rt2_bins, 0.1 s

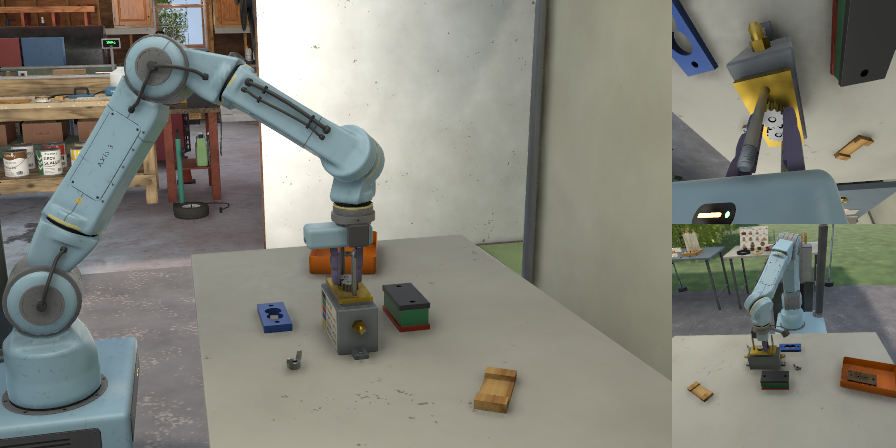R 551 -98 904, 0 1 -100, 100 -1 0, 23. Camera 284 -1227 1292, 20 95 -25, 98 -21 -2

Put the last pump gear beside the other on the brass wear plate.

0 128 128 128 128 128 128 123
